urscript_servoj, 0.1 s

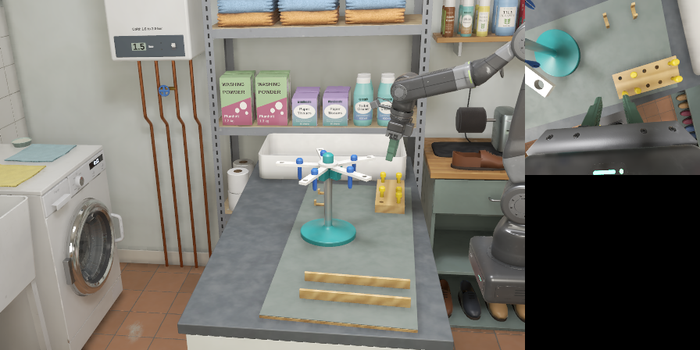R joints 19 10 96 1 63 -3, 416 -187 215, 18 -4 -98, -28 -96 -1, 37. Torso joints 454. Base. Camera 544 1570 819, 15 -92 -36, -99 -14 -4
servoj([0.3311, 0.1781, 1.6826, 0.0216, 1.0993, -0.0572])
rq_move(169)
set_torso([0.454])
set_base([0.000, 0.000, 0.0000])

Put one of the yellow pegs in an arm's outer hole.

servoj([0.3811, 0.2279, 1.7896, 0.0081, 0.9514, -0.0255])
set_base([0.000, 0.000, -0.0001])
